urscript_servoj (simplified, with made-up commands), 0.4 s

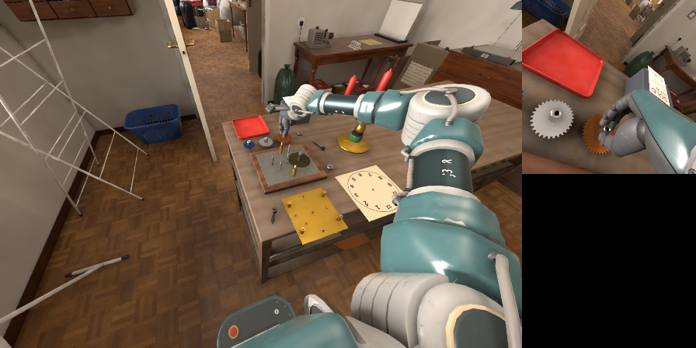R joints 102 53 -118 79 -106 44 -133, 674 -335 887, 0 1 -100, 98 -18 -1, 7, tips 16 33 124, 24 55 125, 6 56 125, -10 43 56, -22 41 51. Torso joints 636. Base. Head -20 50. Camera 126 -31 1353, 60 -22 -77, -34 -94 0
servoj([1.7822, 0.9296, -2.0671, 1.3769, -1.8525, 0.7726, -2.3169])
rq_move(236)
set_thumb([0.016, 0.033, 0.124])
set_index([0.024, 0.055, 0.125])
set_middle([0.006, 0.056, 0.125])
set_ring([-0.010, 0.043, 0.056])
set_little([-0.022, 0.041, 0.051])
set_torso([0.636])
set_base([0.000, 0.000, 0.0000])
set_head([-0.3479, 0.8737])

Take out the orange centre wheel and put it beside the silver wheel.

servoj([1.7804, 0.9292, -2.0675, 1.3764, -1.8529, 0.7717, -2.3164])
rq_move(222)
set_thumb([0.015, 0.030, 0.125])
set_index([0.024, 0.058, 0.125])
set_middle([0.007, 0.059, 0.125])
set_base([0.000, 0.000, 0.0001])
